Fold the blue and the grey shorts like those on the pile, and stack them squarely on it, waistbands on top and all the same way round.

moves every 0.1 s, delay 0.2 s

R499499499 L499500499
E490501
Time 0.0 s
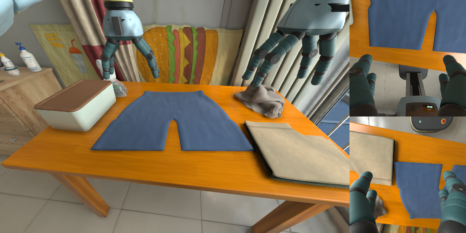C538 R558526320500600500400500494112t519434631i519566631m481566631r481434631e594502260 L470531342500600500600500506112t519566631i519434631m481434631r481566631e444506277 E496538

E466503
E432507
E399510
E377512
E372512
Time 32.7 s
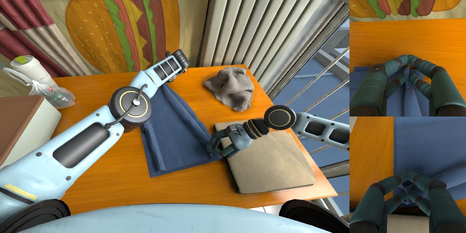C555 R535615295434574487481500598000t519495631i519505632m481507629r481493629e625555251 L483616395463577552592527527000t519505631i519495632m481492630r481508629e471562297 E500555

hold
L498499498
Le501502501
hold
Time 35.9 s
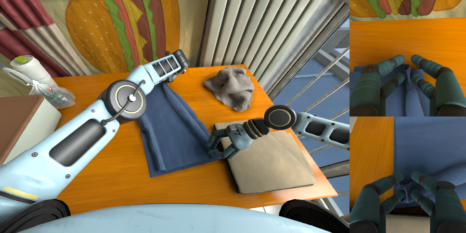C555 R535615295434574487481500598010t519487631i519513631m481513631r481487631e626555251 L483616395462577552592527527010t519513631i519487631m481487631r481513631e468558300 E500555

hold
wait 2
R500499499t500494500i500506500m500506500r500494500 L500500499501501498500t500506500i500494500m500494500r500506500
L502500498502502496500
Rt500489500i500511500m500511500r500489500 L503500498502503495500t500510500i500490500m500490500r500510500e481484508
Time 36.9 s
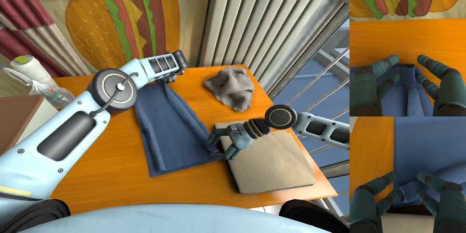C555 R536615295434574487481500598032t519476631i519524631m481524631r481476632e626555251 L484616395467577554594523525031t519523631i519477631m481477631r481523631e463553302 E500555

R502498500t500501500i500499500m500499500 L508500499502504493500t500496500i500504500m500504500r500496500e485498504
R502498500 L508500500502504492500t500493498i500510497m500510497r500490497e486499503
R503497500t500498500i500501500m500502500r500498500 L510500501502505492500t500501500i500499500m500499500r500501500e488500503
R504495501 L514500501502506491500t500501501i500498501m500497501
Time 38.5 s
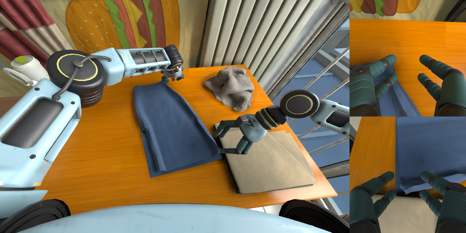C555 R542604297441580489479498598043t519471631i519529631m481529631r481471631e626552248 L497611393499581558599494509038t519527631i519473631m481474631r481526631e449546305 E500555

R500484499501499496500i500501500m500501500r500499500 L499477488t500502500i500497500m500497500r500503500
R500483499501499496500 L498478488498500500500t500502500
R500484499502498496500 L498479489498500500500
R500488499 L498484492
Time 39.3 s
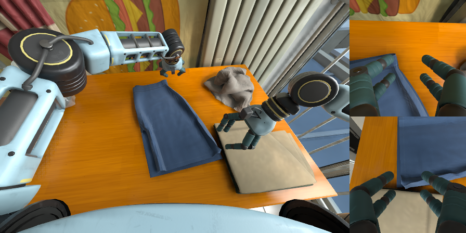C555 R543595297448585490476497597044t519470631i519530631m481530631r481470631e626551249 L497599388499584555599495509045t519530631i519470631m481470631r481530631e444537305 E500555

hold
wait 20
R493496514500505500500 L491499498499499500500
R488493529499510501500 L483499497t500499500i500501500m500502500r500499500
R483490542499515501500 L476499496m500501500
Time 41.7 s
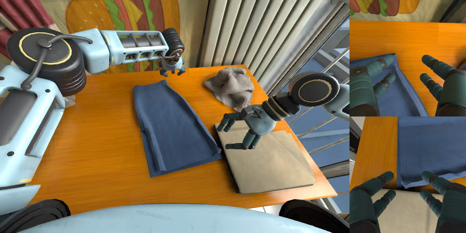C555 R543595297448585490476497597044t519470631i519530631m481530631r481470631e626551249 L497599388499584555599495509045t519530631i519470631m481470631r481530631e444537305 E500555

R480490547499517501500t500501500i500498500m500499500r500501500 L473499496499499500500m500502500
R479491548500518501500i500499500 L472499496499498500500m500499500
R478492547501518502500i500498500 L473498496t500499500i500501500m500502500r500499500
R478493547501518502500i500499500e484498536 L473498496499498500500m500499500
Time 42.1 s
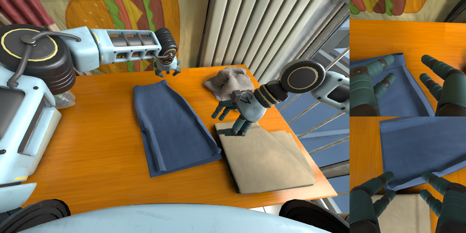C555 R538593309446584496490498600044t519470631i519530631m481530631r481470631e624551258 L490599387499584554599495510043t519530631i519470631m481471631r481530631e439535304 E500555

R477494548500519502500t500501500i500498500m500499500r500501500e482497535 L473499495499498500500i500501500m500502500r500499500
R477495548500519501500i500500499 L473499496m500500499
R476496548500519501500i500498500m500499500 L472499496499498501500t500499500i500501500m500502500r500499500
R475496547501520501500i500501500 L473499496499498501500m500499500
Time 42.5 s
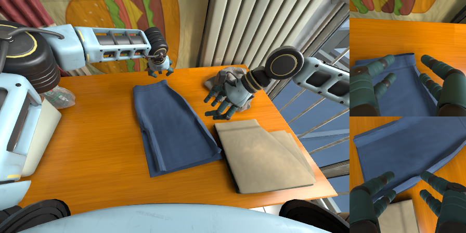C555 R532591325445583506509499600041t519471631i519528631m481529631r481471631e619551269 L482599386498585553599495513042t519529631i519471631m481471631r481529631e432533303 E500555

R475497547501520502500t500501500i500499500m500499500r500501500 L474500496498498501500i500501500m500501500r500499500
R474498546501521502500i500501500 L474500496m500499500
R474499547500521502500 L474500496499498500500m500500501
R474499547500521502500e469495529 L474499496499498500500m500500501
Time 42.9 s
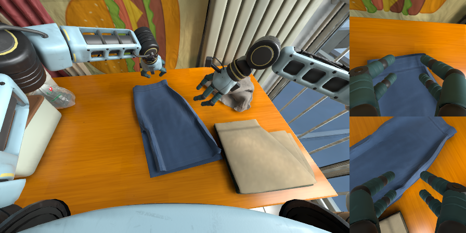C555 R525590340447583517529500596040t519472631i519528631m481529631r481472631e613551279 L474599385496585552599496515041t519528631i519472631m481472631r481528631e426532302 E500555

R473500546501521502500 L475499497499498500500m500501500
R473501545502521503500 L475500497499498500500m500500499
R472504544502521503500 L476502497500498499500
R471507544502521503500 L477504497500498499500
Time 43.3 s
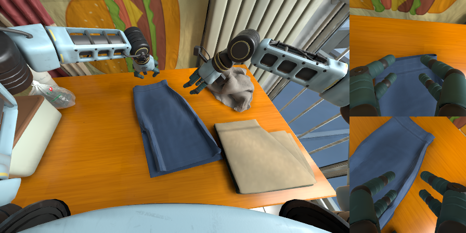C555 R517590355450582527549501587040t519472631i519529631m481528631r481472631e604550289 L467599384495586551599496516040t519528631i519472631m481472632r481528631e421532300 E500555

R470510543502520503500 L477505497500498499500
R469513542502520503500 L478507496
R469515540502520503500e456504520 L478508497499498500500
R469518539502521503500e452504518 L478509497500498500500e490503496
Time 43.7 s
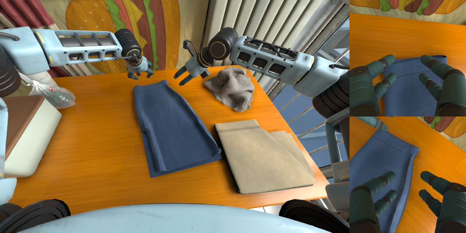C555 R508592369455580539567502574040t519472631i519529631m481528631r481472631e593550297 L459600383495586551598495518040t519528631i519472631m481472631r481528631e416532298 E500555

R468519538502521503500e449505516 L480509497500498499500e491502496
R468521537502521503500e445507513 L480510497500498499500
R467522535502520503500 L481511497
R467524534502520503500 L482512498500498499500
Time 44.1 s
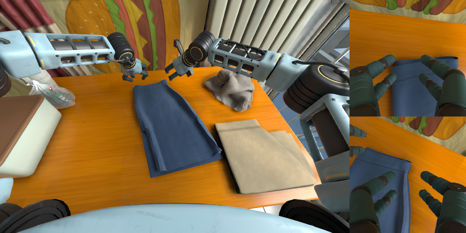C555 R499598381462579548581504558040t519472631i519529631m481528631r481472631e579551303 L453603383494586551598494520040t519528631i519472631m481472631r481528631e412533297 E500555

R469523532502519503500 L483511498
R477518522502514503500 L488508498
R487510512 L493504498500499500500
R496504504502504501500
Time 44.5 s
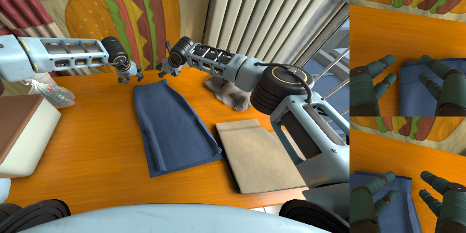C555 R489604393470577556591506541040t519472631i519529631m481528631r481472631e560553305 L447606382494586550597493522040t519528631i519472631m481472631r481528631e409533295 E500555

hold
L502499499
hold
hold
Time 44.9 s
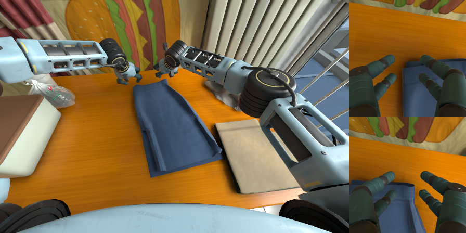C555 R487606395472576558593507536040t519472631i519529631m481528631r481472631e552555305 L446607382494586550597494523040t519528631i519472631m481472631r481528631e408534295 E500555

hold
R502499497 L502499499
R503498497
L502499499
hold
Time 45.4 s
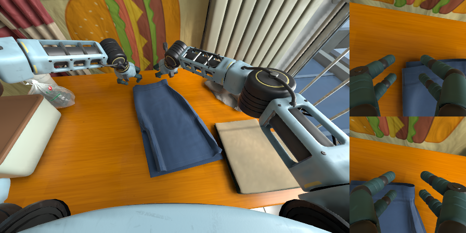C555 R487606395472576559593507536040t519472631i519529631m481528631r481472631e552555305 L446607382494586550597493523040t519528631i519472631m481472631r481528631e408534295 E500555

hold
hold
R501505499 L501504498
R501510498 L501510498
R501515498 L501515498
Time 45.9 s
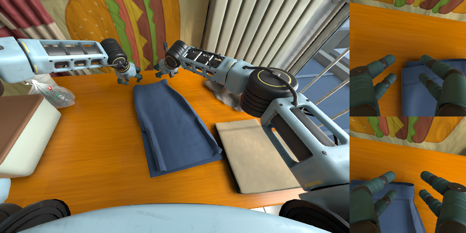C555 R487606395472576559593507536040t519472631i519529631m481528631r481472631e553555305 L446607382494586550597493523040t519528631i519472631m481472631r481528631e408534295 E500555

R501516498 L501517498
R501517499 L501517498
R501517498 L501517497
R501517498 L501517497e501513504
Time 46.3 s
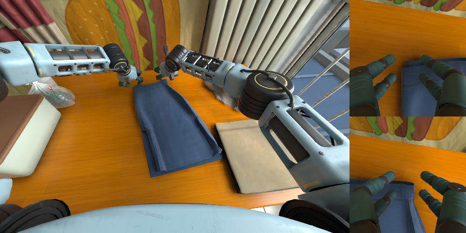C555 R487610395472576559593507536040t519472631i519529631m481528631r481472631e553557305 L447611382494586550597494523040t519528631i519472631m481472631r481528631e408536296 E500555

R501517498 L501517497e500516504
R501515498 L501515498
R501512499 L500512499
R501510499 L500510499500500500500
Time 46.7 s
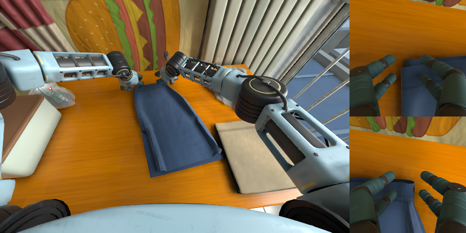C555 R487617395472576558593507536040t519472631i519529631m481528631r481472631e551561304 L447617381494586550597494523040t519528631i519472631m481472631r481528631e408539296 E500555

R501509498 L501508499
L501506499
hold
hold
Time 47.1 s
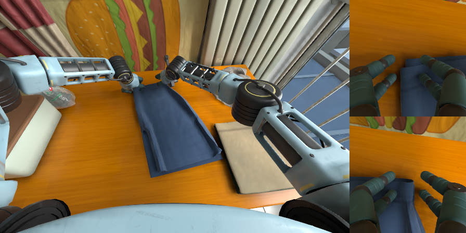C555 R487620395472576559593507536040t519472631i519529631m481528631r481472631e550563304 L447621382494586550597493523040t519528631i519472631m481472631r481528631e408542297 E500555

Lm500500501r500501501
hold
Rr500499501
Rr500500501 Lr500500501
R500502499t500505499i500493499m500493499r500506499 L501502499t500495499i500506499m500507499r500493499
R499502498t500510498i500485497m500485497r500514497 L502503499t500490498i500514497m500515497r500486497
R498502498t500517495i500475492m500475492r500525492 Lt500483495i500525492m500525491r500475491
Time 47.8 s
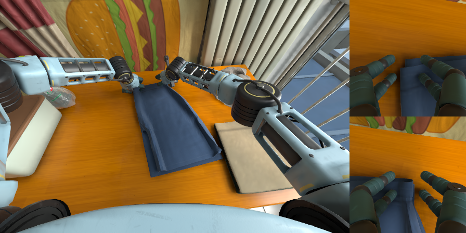C555 R487620395472576559593507536040t519472631i519529631m481528631r481472631e550563304 L447621382494586550597494523040t519528631i519472631m481472631r481527631e409543298 E500555

Rt500517495i500475491m500475491r500528490 L502502500t500483495i500525491m500525491r500472490
R500501498t500511497i500485495m500484495r500521493 Li500516494m500516494r500477492
R500501499t500493504i500510505m500509505r500494503 L502501500t500508504i500490506m500490506r500507504
R500501499t500489504i500517507m500516506r500491504 L502501500i500483508m500484507r500510505
